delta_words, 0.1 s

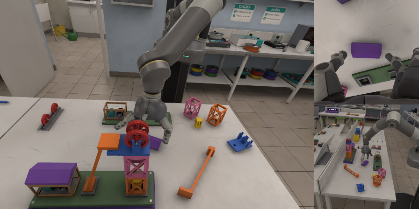R 5 462 430, 0 100 0, -94 0 35, 114, tips 0 -70 176, 30 125 157, 0 67 178, -30 123 159. Camera 521, 5 59 81, 100 -8 0

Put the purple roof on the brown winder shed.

R down 10 away 1 open 1t500500500i500500500m500500500r500502498
